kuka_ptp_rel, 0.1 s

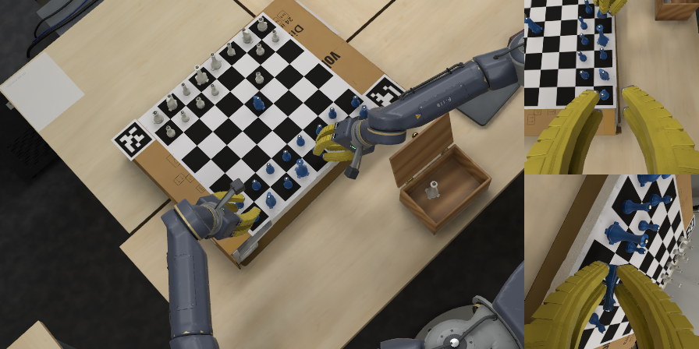R joints 74 14 -98 92 -151 55 -51, 656 122 894, 46 48 -75, 58 48 66, 9. L joints 72 67 -76 95 -92 79 -77, 590 373 1010, 14 -54 -83, -97 -24 0, 28. Camera -48 486 2653, 38 -11 -92, -54 -83 -13

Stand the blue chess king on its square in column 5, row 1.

R: PTP_REL {A1 1.30, A2 -0.96, A3 -1.77, A4 -0.15, A5 -0.43, A6 1.05, A7 -1.85}
R: GRIP(6.5)
L: GRIP(26.9)
